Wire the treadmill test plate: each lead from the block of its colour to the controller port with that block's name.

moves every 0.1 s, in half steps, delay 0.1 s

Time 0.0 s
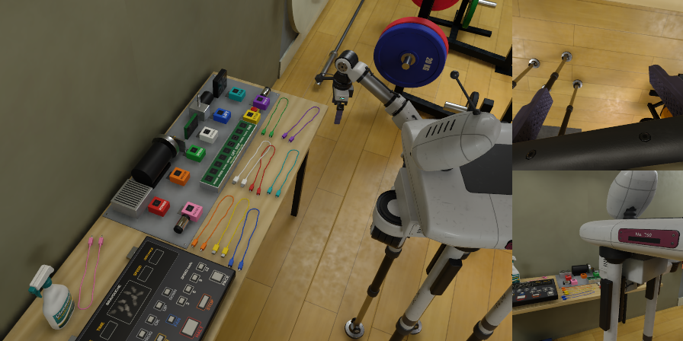C549 R593822606500600500503500600110e657803556

hold
B501498498
B502493493
B504487487
B505479480
B507473473
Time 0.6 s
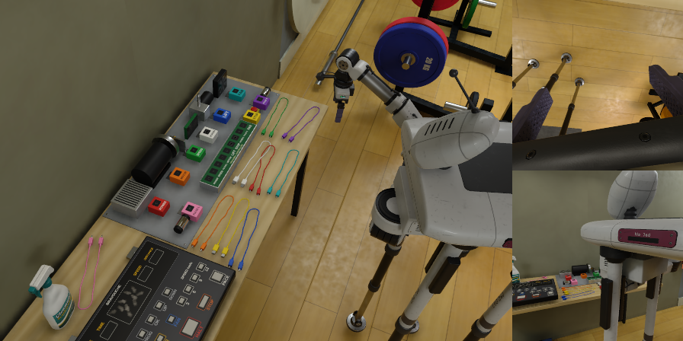C549 R595822609500600500504500600110e658803559

B508467467
B509463463
B510459460
B511456458
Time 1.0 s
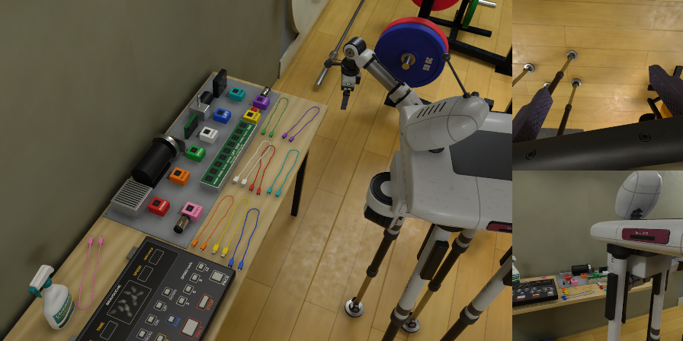C549 R604822629500600500513500599110e663803573

B511455456
B510456456
B510458458
B510460461
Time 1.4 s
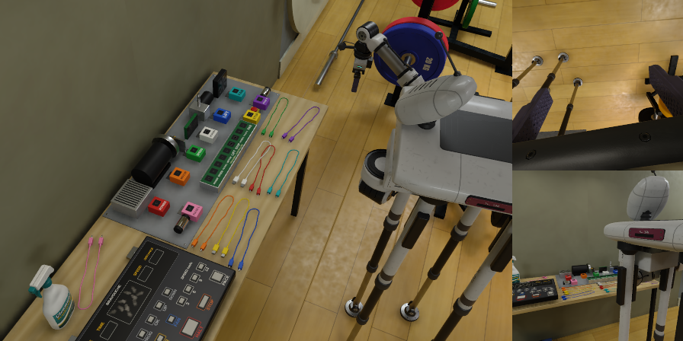C549 R620822656500600500525500597110e672803593

B509464464
B508469468
B506474474
B505481481
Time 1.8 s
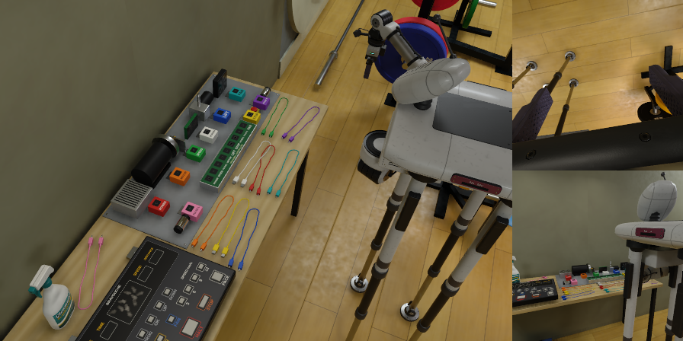C549 R636822677500600500535500594110e681803609

B503488488
hold
hold
hold
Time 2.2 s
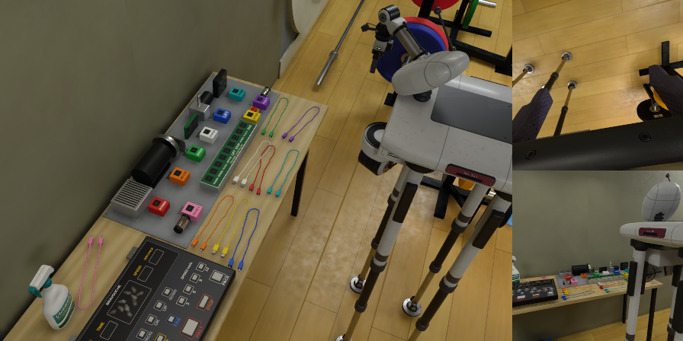C549 R643822684500600500538500592110e685803614

B500499500 E509500
E532500
E565501
E595501
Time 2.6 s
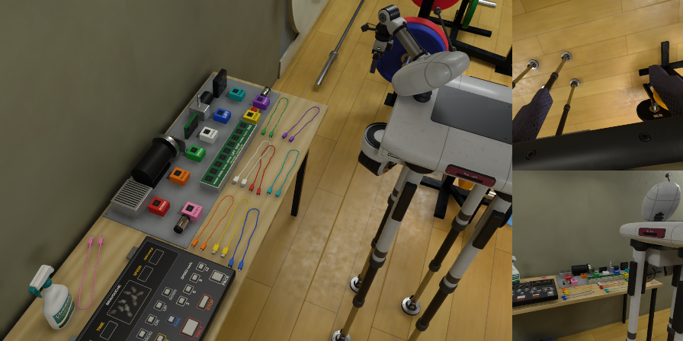C549 R643822684500600500538500592110e685803614

E609501
E602501
E573501
hold
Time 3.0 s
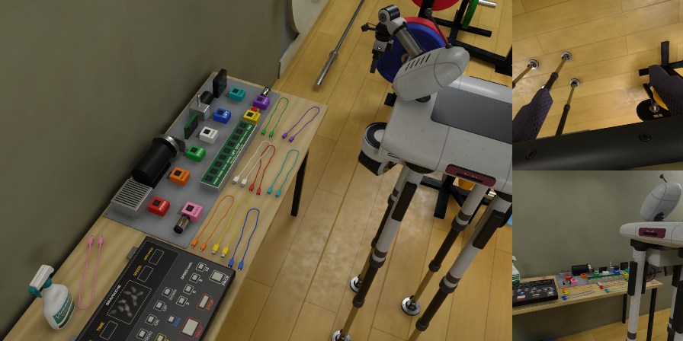C549 R643822684500600500538500592110e685803614

hold
hold
hold
hold
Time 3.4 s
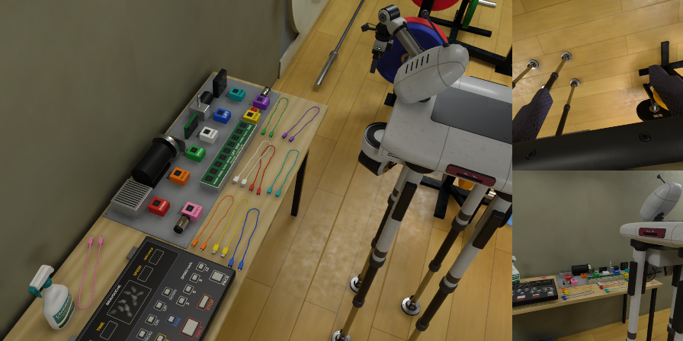C549 R643822684500600500538500592110e685803614

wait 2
R498500501
R485502500
R467504501498500501500
R444508502496498501500
R423510499e465494529
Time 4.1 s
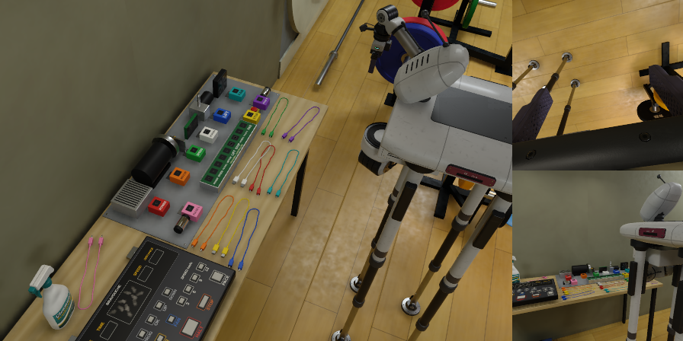C549 R640822684500600500538500592110e684803616

R403512495496498499500e454490534
R386514489494498500500e446490536
R368516482492498500500e432494545
R352520472491498498500e422494546
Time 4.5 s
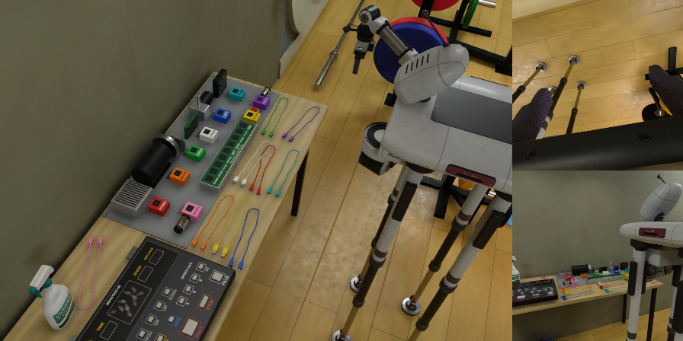C549 R622825683500600496537503593110e675802622

R340520459491496498500e410494547
R334524444491496496500e402494543
R329524429490498495500e393496539
R329526412490498493500e387494533
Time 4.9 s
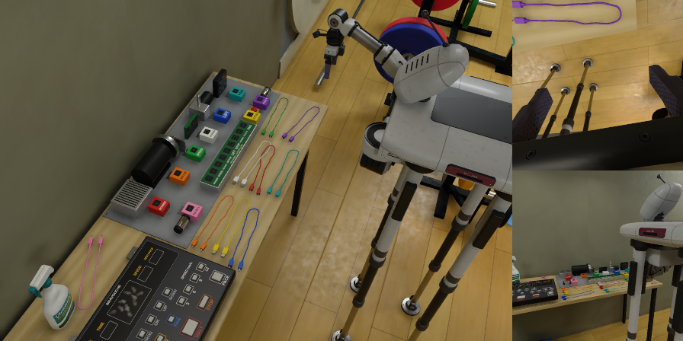C549 R591829676502599490535509593110e658801632

R333524397490498493500e381494526
R339524382491498490500e378492517
R347526367492500488500e373490508
R361526357492500488500e370488498
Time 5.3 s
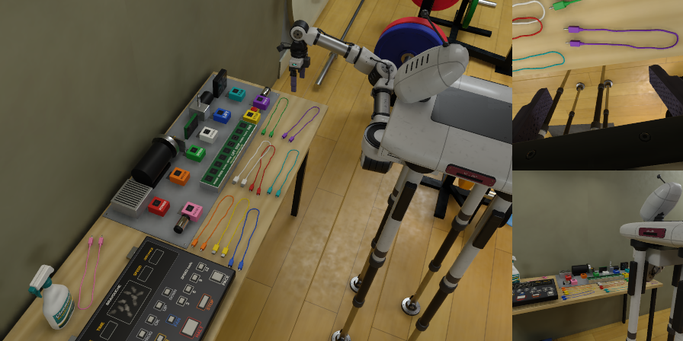C549 R557834657508598483535513593110e634799638

R375526349494500485500e376492488
R392524344496500485500e380494481
R409522343497500484500e384494473
R424522347499500484500e392494467
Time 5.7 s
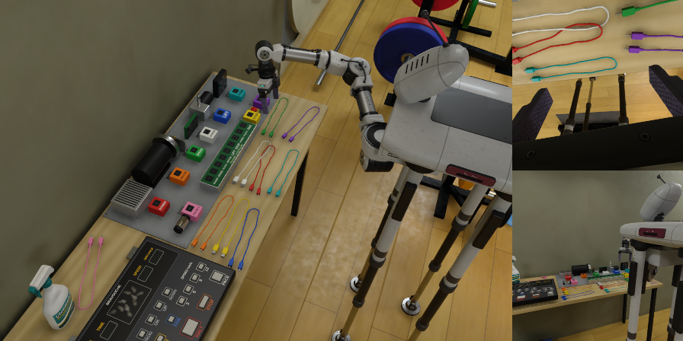C549 R530839627519596479536513592110e608797636

R440520351500500485500e400494462
R454518357502500485500e411494459
R466516368502502487500e419494457
R476514382502502487500e430496458
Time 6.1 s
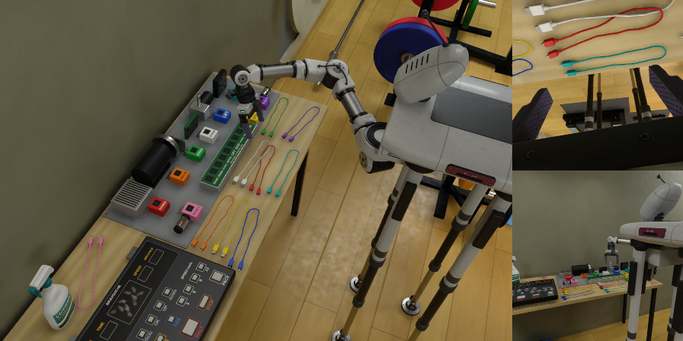C549 R517843597530593479537509592110e588796629

R485512396503502489500e441496461
R491510413504500491500e450496464
R496508428504500493500e460496470
R497506447503500495500
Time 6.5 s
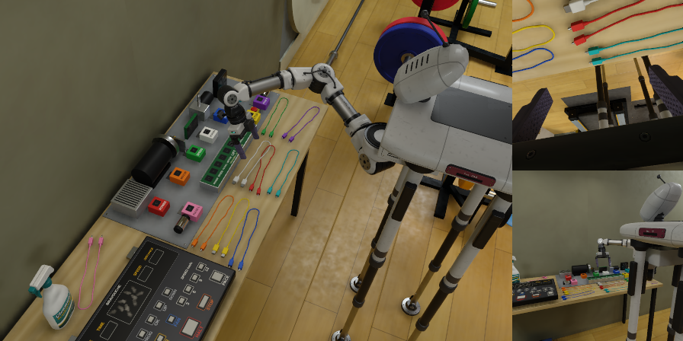C549 R513846576537591482539503592110e575795621

R500504463503500497500
R501504481501500498500
R500500494
hold
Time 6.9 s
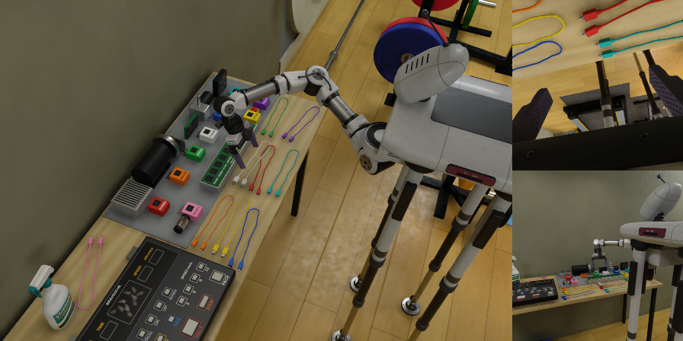C549 R513847567540590484539500592110e570795617

hold
hold
R507522504499512498460
R515542510496526495460
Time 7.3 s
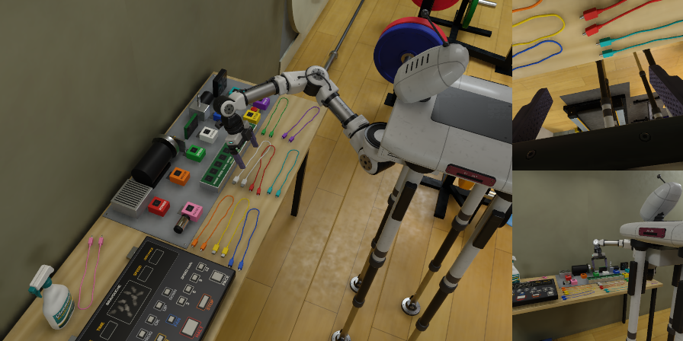C549 R512847567540590483539500592110e570795617

R518552513493546492460e533524534
R516544512490560488500e542520538
R513538509490568486460e552522541
R513536509488570487460e558522543
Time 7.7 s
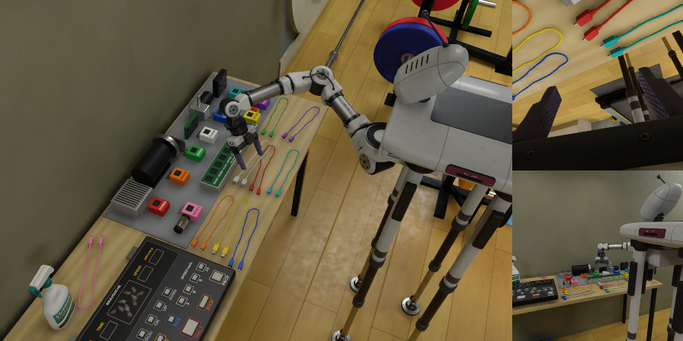C549 R516856570537586466567500574082e576799623

R511536509485570490460
R511532509483570492462
R512532507484570494500
R513534509484570496500e592518538
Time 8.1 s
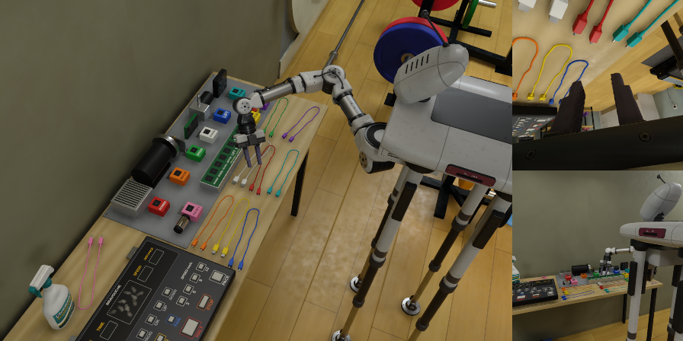C549 R518863571520579443594500533024e589804632

R513538509485568498500e595516533
R514540511485562500500e593518527
R518548511487546499500e575526520
R518550511492530500500e551526512
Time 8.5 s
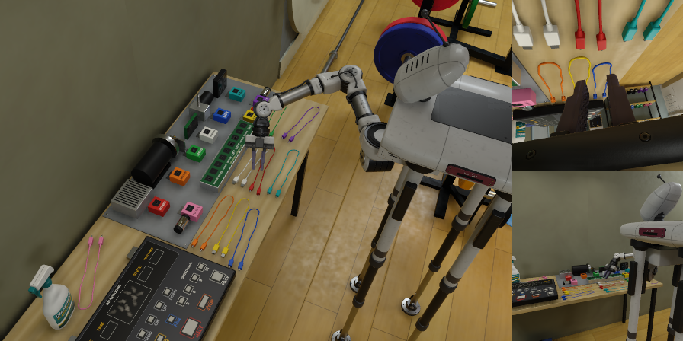C549 R521871573492573432599500489022e608808638

R513534509496514501500e529516506
R506514505
R500502500
hold
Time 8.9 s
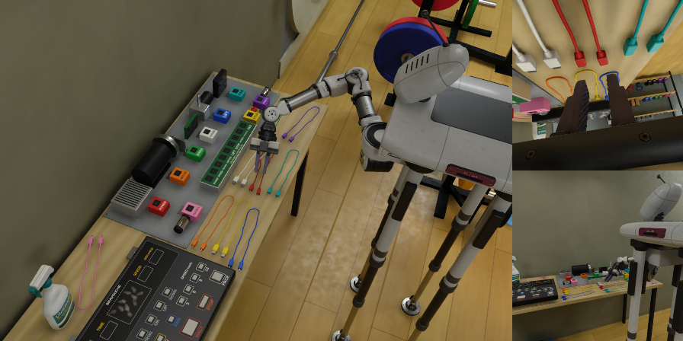C549 R523877575485571431598500479022e615811640

hold
hold
R479510483500498500500
R455522467500496500500
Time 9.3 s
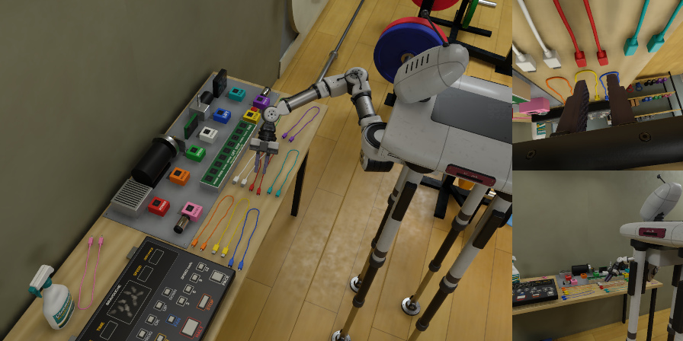C549 R523877574485571431598500480022e615812640

R444532458
R452534464500496500500
R471534477
R484532488e473512493
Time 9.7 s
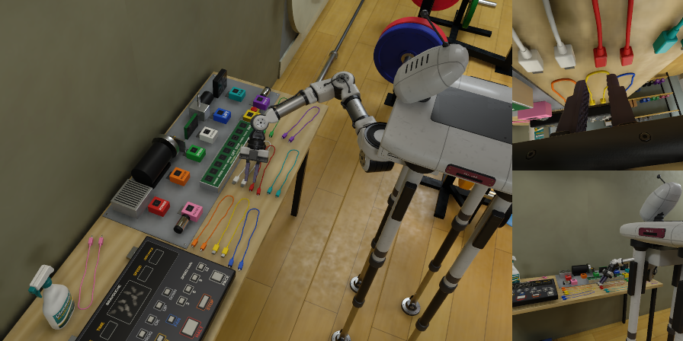C549 R513883567488571430598500483022e603816638

R493520496e489504497
hold
R495500504
R491500505
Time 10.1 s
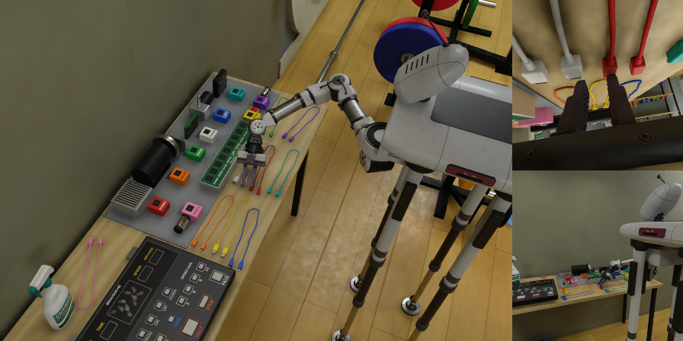C549 R511887566488571430598500483022e599818638

R487500504
R487498504
R490492503
R501484502
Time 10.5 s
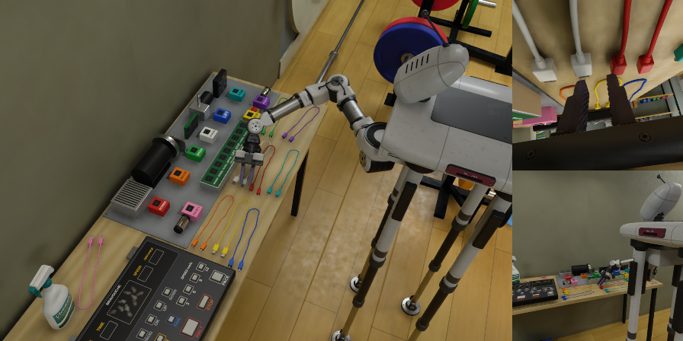C549 R509887567488571430598500483022e598819637

R526478505
R552476508
R569484509
R567494510e562480511
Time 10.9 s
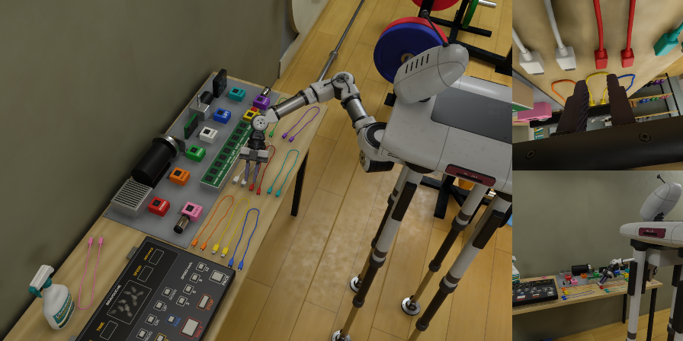C549 R515883568487571430598500482022e602816638

R543502506e537486506
R517502501e511494501
Re500502500
hold
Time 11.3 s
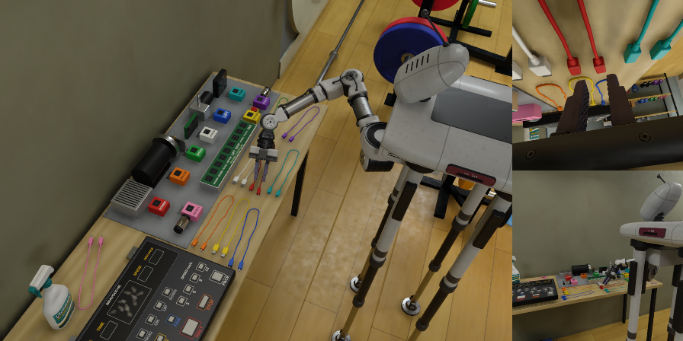C549 R523883569487571430598500482022e611814640

hold
R500508479
R501520460
R501530460
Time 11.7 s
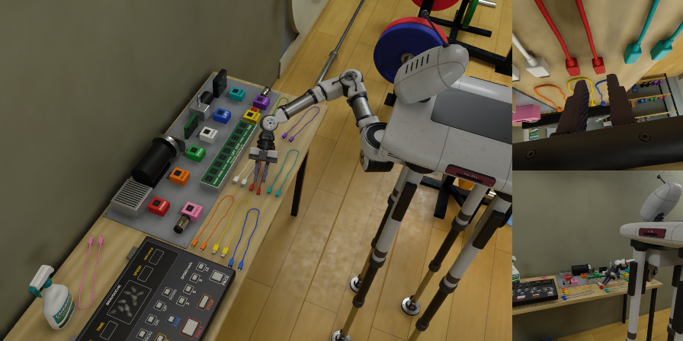C549 R523884566488571430598500483022e610814640

R500534477
R498524492
hold
hold
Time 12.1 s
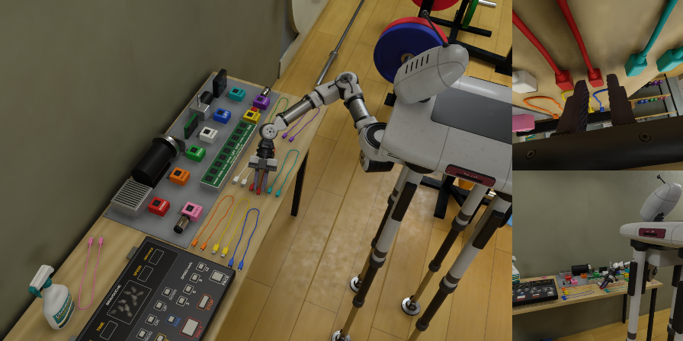C549 R523889562488571430598500483022e607817639

R500498500500500500478
hold
hold
hold
hold
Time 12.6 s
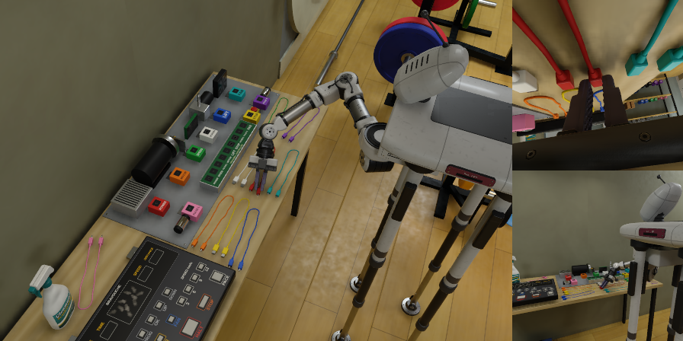C549 R523889562488571430598500483013e607817639

hold
R503476516
R506450534502498499500
R507428546510492499500e520442496
R506418548518484497500e503422489
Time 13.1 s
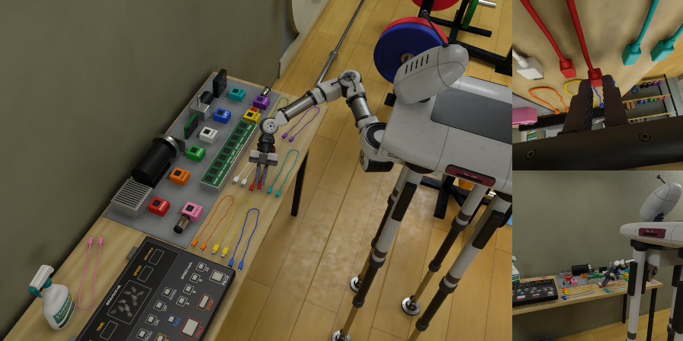C549 R523883566488571431599500483013e609815640

R504412549529476498500e494426485
R503410547535470498500e487444485
R502412543540466501500e479458483
R501414539542462502500e472464483
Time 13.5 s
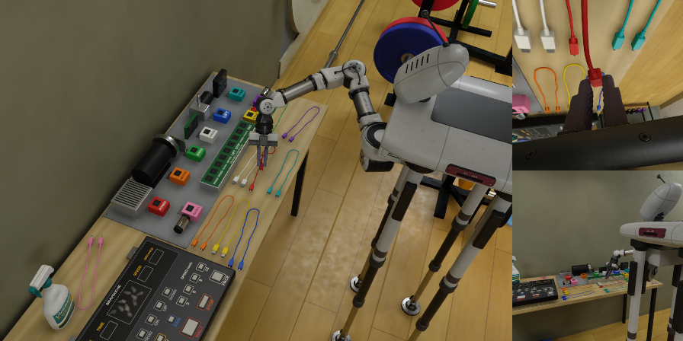C549 R525865576500584446600501500013e609801637

R502416537545460506500e475468484
R504416534548460509500e475474486
R505418530548458513500e480484489
R504418528547456518500e490470486
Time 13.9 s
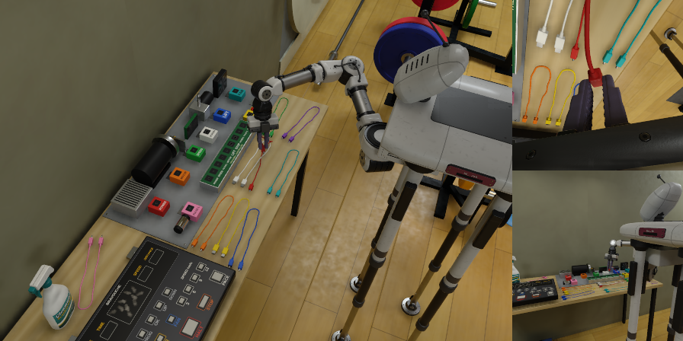C549 R525848583506597476596500528013e605794634

R506420527546456522500e506456484
R508418527547458524500e514468492
R512420526543458527500e529480498
R512418526541456532500
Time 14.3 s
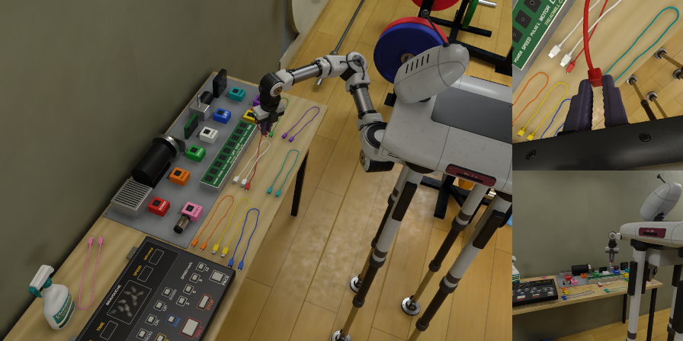C549 R527831588494599509583500555013e605788632

R512416528537456535500
R515414529535458536500
R516414533531460537500
R517412537528462538500e582524516
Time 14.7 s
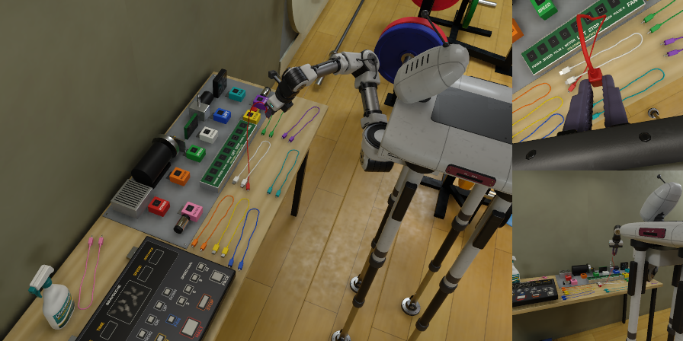C549 R530814594465590528563500578013e616786633

R516406541521464538500e582536516
R516402541518470532500
R513400544511478524500
R511398547506488513500
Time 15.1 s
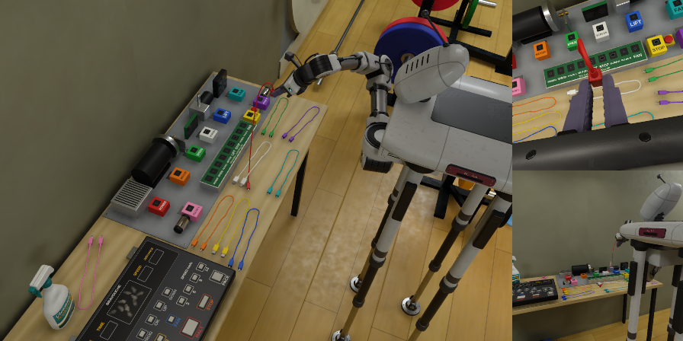C549 R533795602439574529543500590013e631792635

R510396549504494505500e510478491
R510392547e504460484
R509396545e497458482
R508406541e493460483
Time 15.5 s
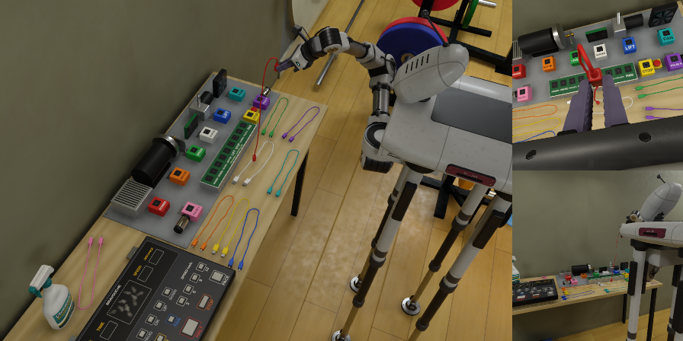C549 R536774611435571527538500592013e634789634

R506422536
R506438527
R504466515
hold
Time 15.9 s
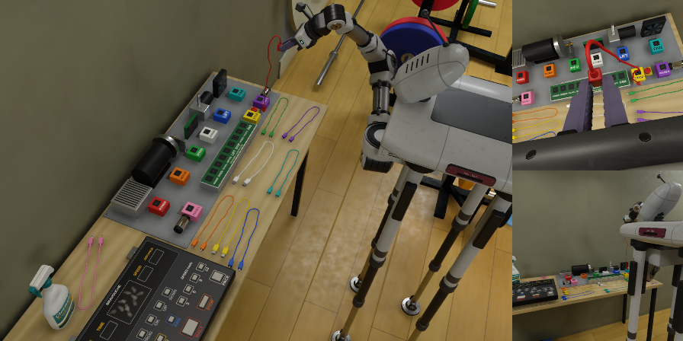C549 R537759618435571527539500592013e632782631

R499500502
hold
R500500500
hold
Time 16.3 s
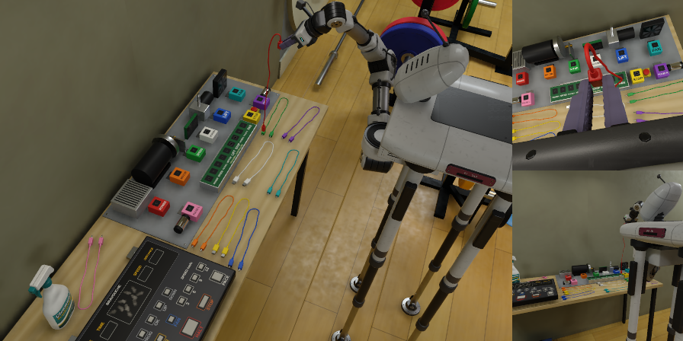C549 R537758619435571528539500592013e632782631

hold
hold
hold
hold
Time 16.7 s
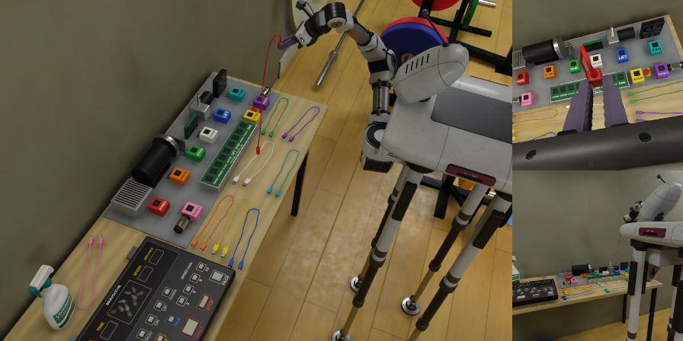C549 R537758618435571528539500592013e632782631

hold
hold
hold
hold
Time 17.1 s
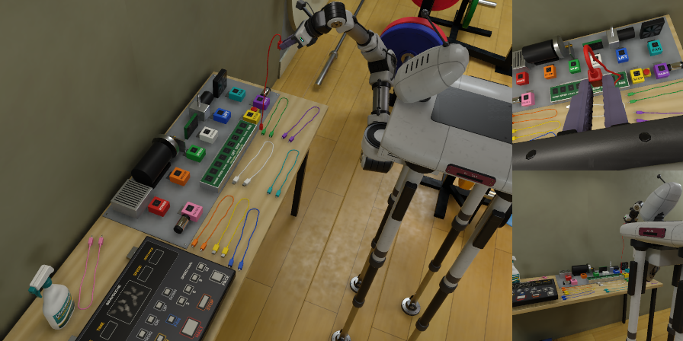C549 R537758618435571528539500592013e632782631

hold
hold
hold
hold
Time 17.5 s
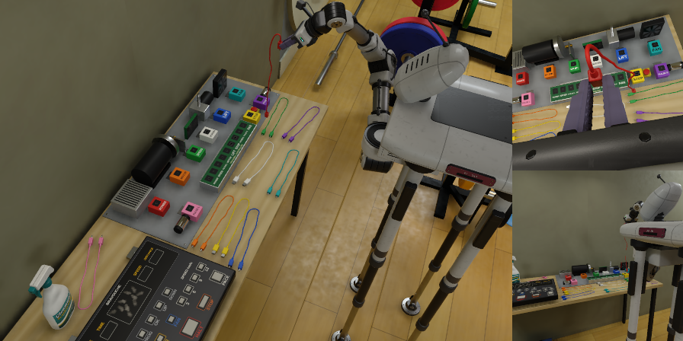C549 R537758618435571528539500592013e632782631

hold
hold
hold
hold
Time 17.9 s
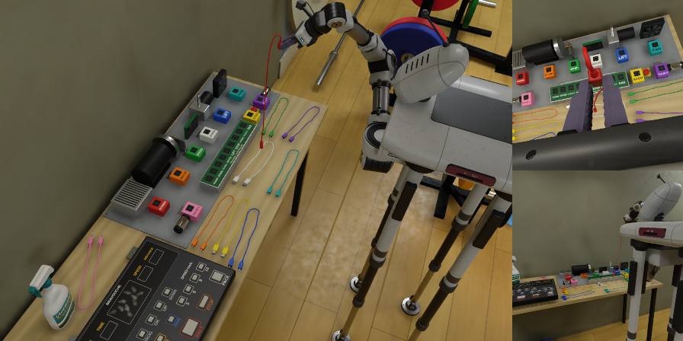C549 R537758618435571528539500592013e632782631

hold
hold
hold
hold
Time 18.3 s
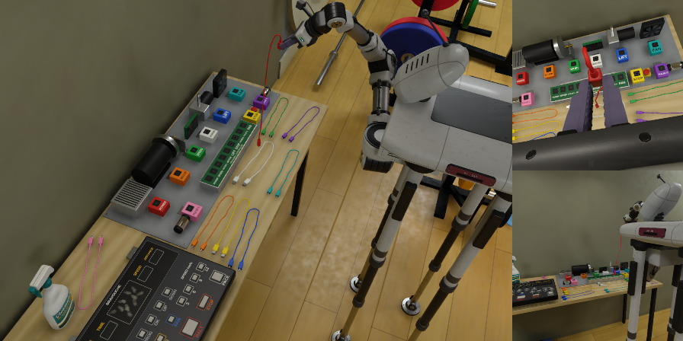C549 R537758618435571528539500592013e632782631

hold
hold
hold
hold
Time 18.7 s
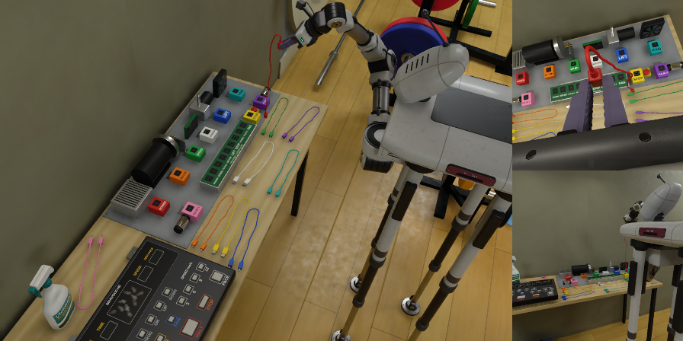C549 R537758618435571528539500592013e632782631

hold
hold
hold
hold
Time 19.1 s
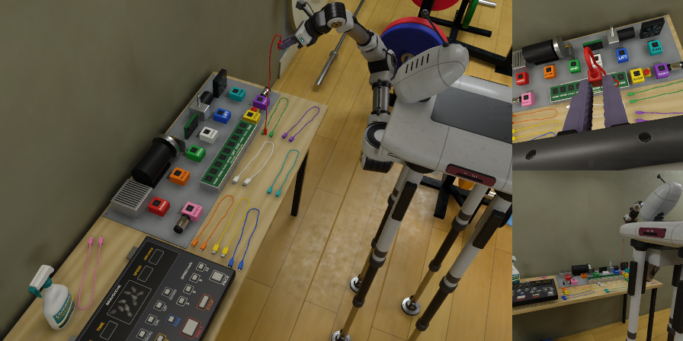C549 R537758618435571528539500592013e632782631

hold
hold
hold
hold
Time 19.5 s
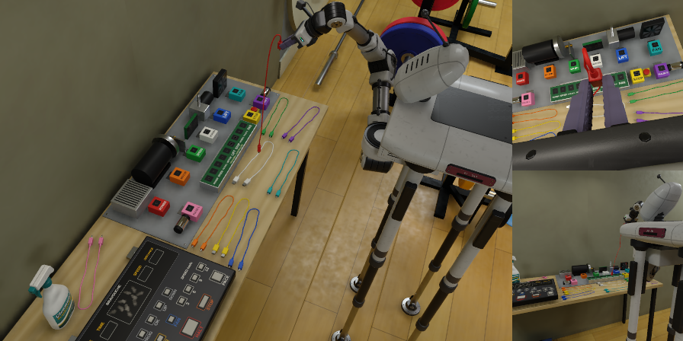C549 R537758618435571528539500592013e632782631

hold
hold
hold
hold
